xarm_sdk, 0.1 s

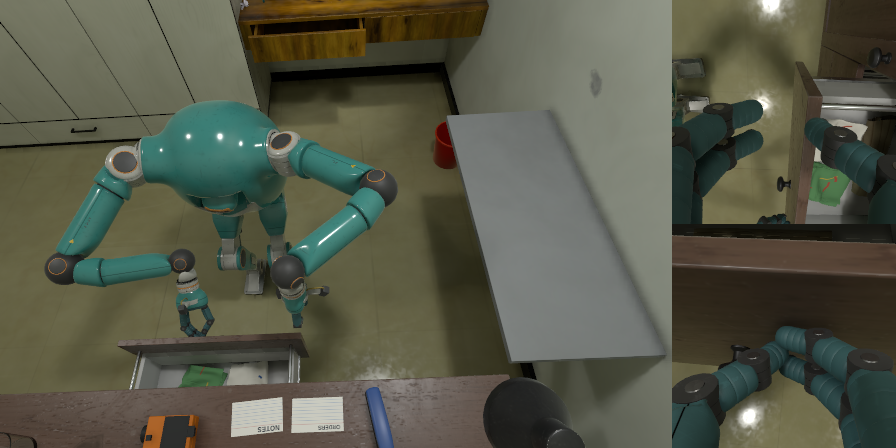R 516 -72 720, 71 8 -70, 11 -99 0, 0, tips 0 -6 145, 12 3 145, -12 3 146. L 515 248 876, 1 -1 -100, 100 -3 1, 28, tips 0 23 145, 12 -22 146, -12 -22 147. Base. Camera 858 371 1840, -53 -1 -85, 5 100 -5
right.set_servo_cartesian([516.3, -71.8, 720.3, -179.9, -45.5, 6.2])
right.set_gripper_position(0)
right.move_thumb(0.0, -5.6, 144.7)
right.move_index(11.5, 2.9, 144.7)
right.move_middle(-11.5, 3.2, 146.1)
left.set_servo_cartesian([515.3, 248.2, 876.1, 179.6, 0.8, 88.3])
left.set_gripper_position(187)
left.move_thumb(0.0, 22.8, 145.3)
left.move_index(11.5, -22.1, 146.5)
left.move_middle(-11.5, -21.8, 146.5)
base.move(0.0, 0.0, 0.0)

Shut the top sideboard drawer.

right.set_servo_cartesian([538.4, -69.2, 723.5, -179.5, -48.7, 6.0])
right.move_thumb(0.0, -3.5, 144.2)
right.move_index(11.5, 1.7, 145.5)
right.move_middle(-11.5, 1.7, 145.8)
left.set_servo_cartesian([516.3, 248.5, 875.4, 179.6, 0.8, 88.3])
left.set_gripper_position(189)
left.move_thumb(0.0, 22.7, 145.3)
left.move_index(11.5, -22.9, 146.5)
left.move_middle(-11.5, -21.7, 146.6)
base.move(-0.3, -0.1, 0.0)
